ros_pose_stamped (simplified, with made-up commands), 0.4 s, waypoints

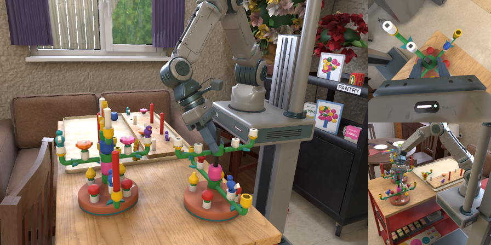R 407 415 187, -43 36 -83, 65 76 -1, 35. Base. Camera 741 1062 493, -33 -89 -32, -94 33 4
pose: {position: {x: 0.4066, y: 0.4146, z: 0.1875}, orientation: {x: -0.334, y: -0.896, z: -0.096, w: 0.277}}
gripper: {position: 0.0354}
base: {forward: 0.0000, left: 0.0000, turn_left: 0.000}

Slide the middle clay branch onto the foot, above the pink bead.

pose: {position: {x: 0.4066, y: 0.4146, z: 0.1532}, orientation: {x: -0.334, y: -0.896, z: -0.097, w: 0.277}}
gripper: {position: 0.0254}
